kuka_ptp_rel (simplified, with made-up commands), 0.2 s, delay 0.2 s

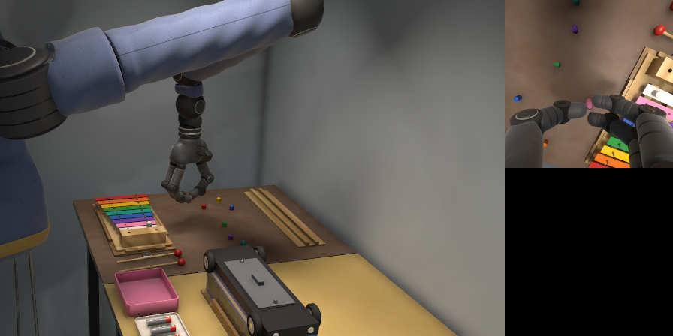R joints 108 22 -120 113 -63 7 7, 674 -40 77, 1 0 -100, -99 15 -1, 3, tips 0 -14 158, 15 13 160, -15 9 159. Torso joints 651. Base. Camera -525 -1239 719, 74 60 -31, 65 -76 6

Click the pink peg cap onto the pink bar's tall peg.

PTP_REL {A1 -0.19, A2 -1.17, A3 0.82, A4 4.03, A5 -0.12, A6 -1.66, A7 4.94}
GRIP(0.3)
